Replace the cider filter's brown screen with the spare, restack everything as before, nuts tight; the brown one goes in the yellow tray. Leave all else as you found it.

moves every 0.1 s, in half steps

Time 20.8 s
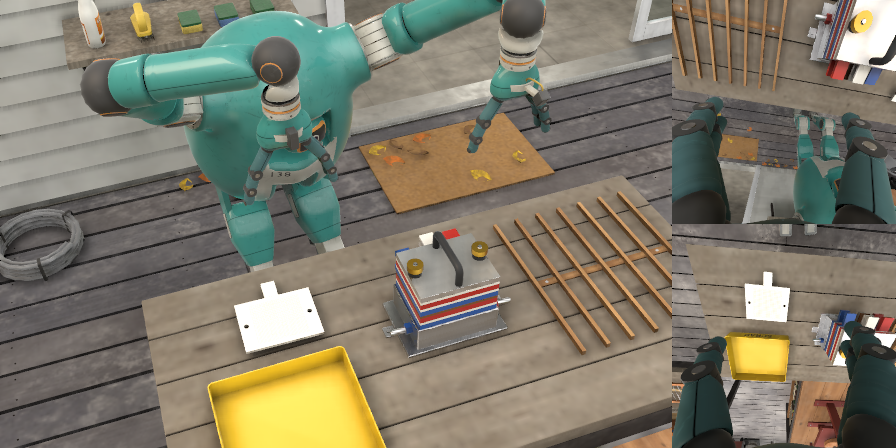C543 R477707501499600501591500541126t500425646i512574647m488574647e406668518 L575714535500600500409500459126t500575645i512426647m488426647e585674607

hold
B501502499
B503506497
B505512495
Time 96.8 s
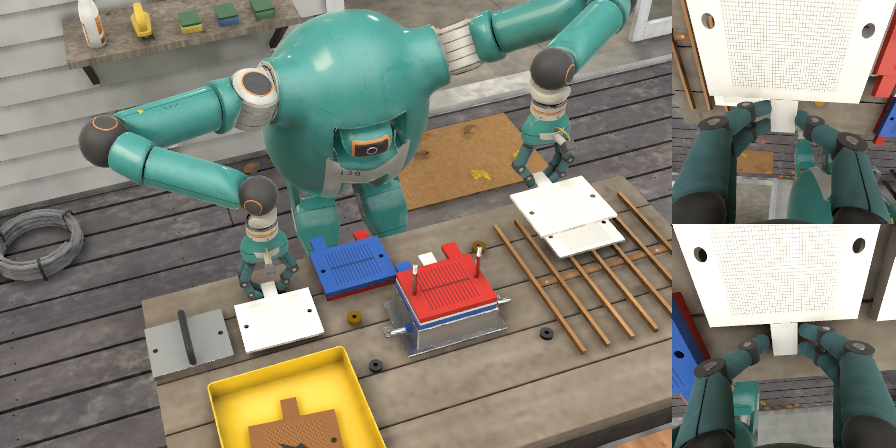C543 R459782511498600500404498473029t500476645i512523646m488522646e391707535 L592738532504600498405503470021t500519645i512481646m488481646e632681596

Rt500504500i500496500m500496500
Rt500499500i500501500m500496500
Rt500506498i500495498m500496498
Rt500520492i500484495m500486495
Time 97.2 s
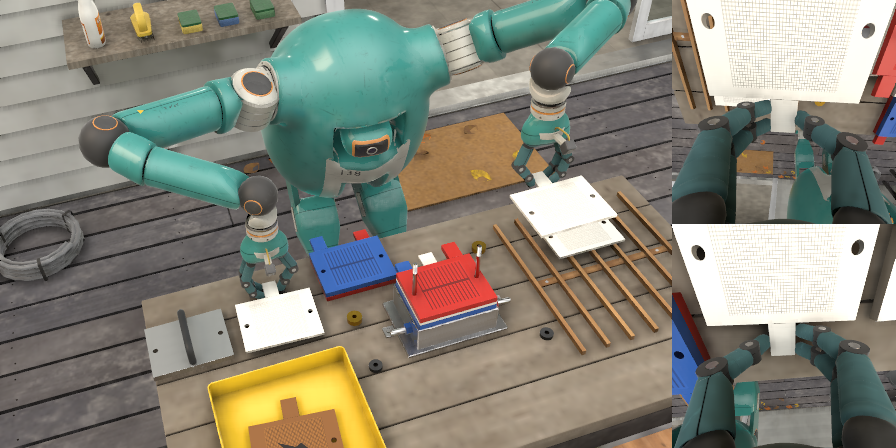C543 R459782511498600500404498473025t500477645i512519646m488519646e391707535 L592738532504600498405503470021t500519645i512481646m488481646e632681596

Rt500532484i500476490m500478490
Rt500533482i500474489m500475489
Ri500474488m500474488
R500494500494500501500
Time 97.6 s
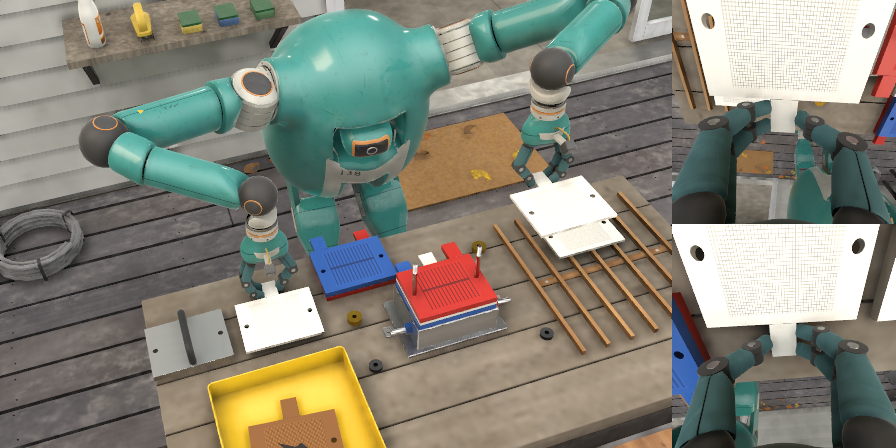C543 R459782511498600499404498473021t500480644i512519646m488518646e391707535 L592738532504600498405503470021t500519645i512481646m488481646e632681596

R502482500490500500500i500473488
R510452500492500500500
R524422501e510478494
R551408501498500500500e531480470
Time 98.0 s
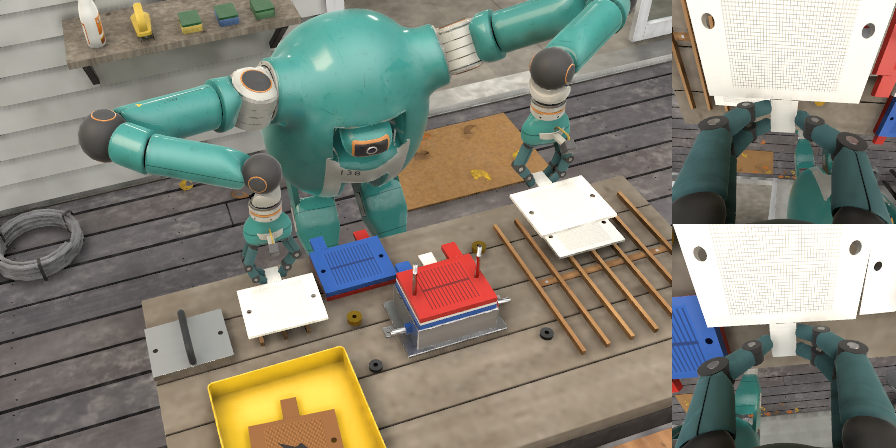C543 R463769511498600494404496474021t500480644i512519646m488518646e392704535 L592738533504600498405503470021t500519645i512481646m488481646e632680596

R576404498e555482446
R592408499500498500500e580482431
R600414499e590478432
R602420500500498498500
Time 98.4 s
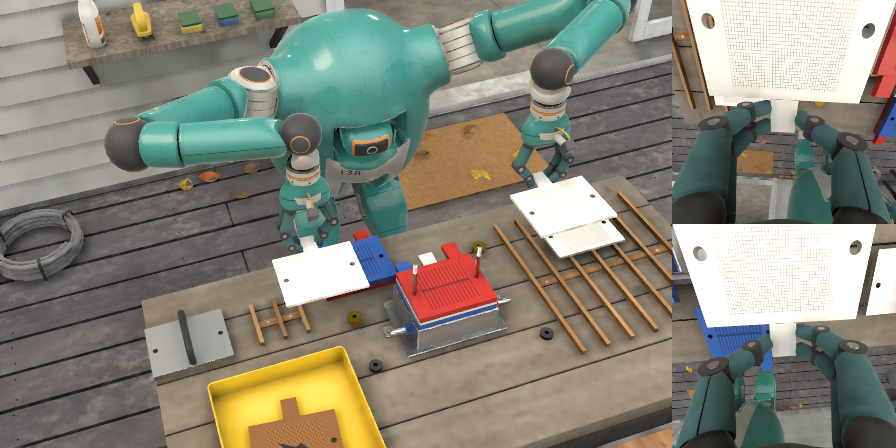C543 R484749511497600493404496472021t500480644i512519646m488518646e407699522 L592738532504600498405503470021t500519645i512481646m488481646e632680596

R604424500
R608440501502498500500
R616458501
R625478500500498498500e624482474
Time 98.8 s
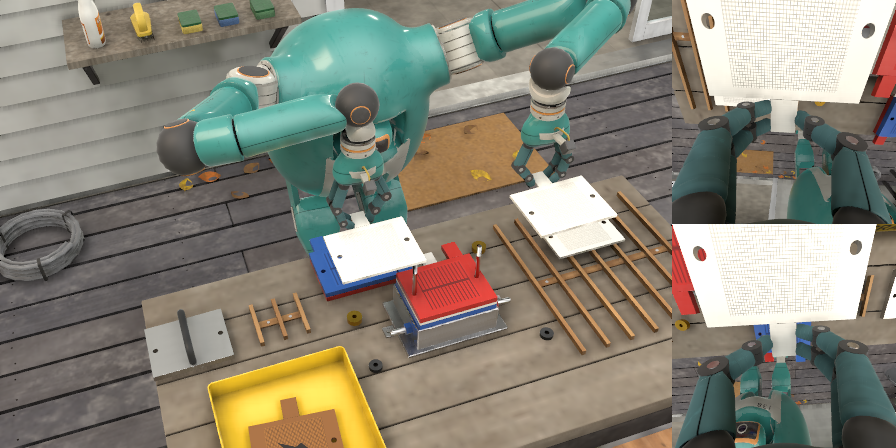C543 R508737512497600494404495471021t500480644i512519646m488518646e433695511 L592739532504600498405503470021t500519645i512481646m488481646e632680596

R625490500498498498500e618486484
R613496500e610492493
R592498499498498500500
R564500499
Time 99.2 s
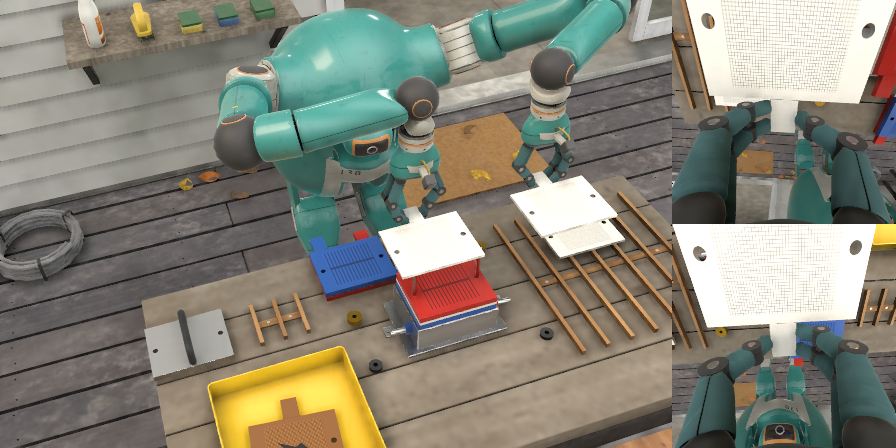C543 R531737512497600494405495470021t500480644i512519646m488519646e457692509 L592738532504600498405503470021t500519645i512481646m488481646e632680596

R539502500
R527514500t500531484
R520526500
R513528499500500498500
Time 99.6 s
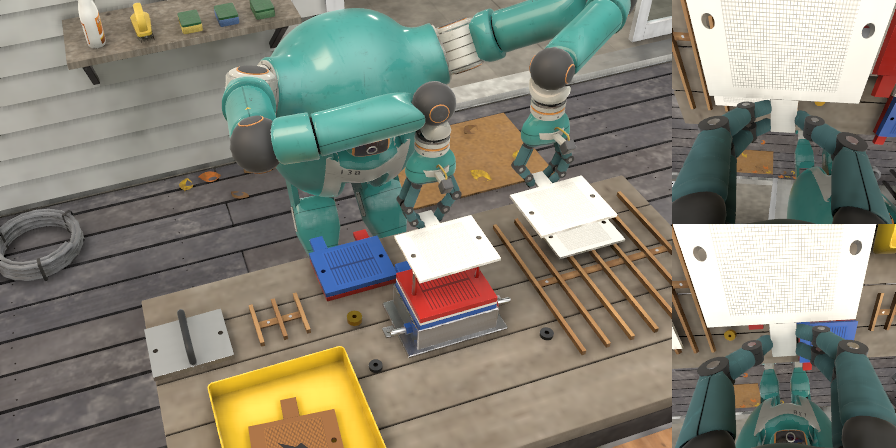C543 R537740512497600493405495470021t500480644i512519646m488518646e464694509 L592739532504600498405503470021t500519645i512481646m488481646e632680596

R504520499
R500520500
R500520500
R500514500
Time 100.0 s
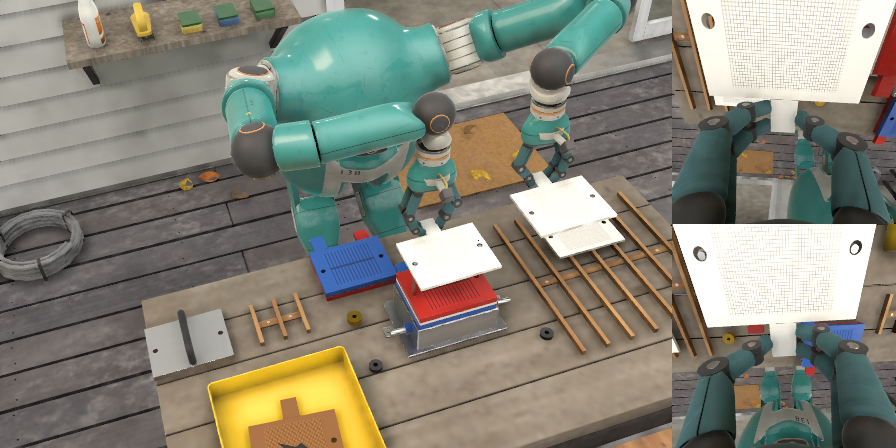C543 R537745512498600494405496470021t500480644i512519646m488518646e464696509 L592738532504600498405503470021t500519645i512481646m488481646e632680596

hold
hold
hold
R500514502
R500530502
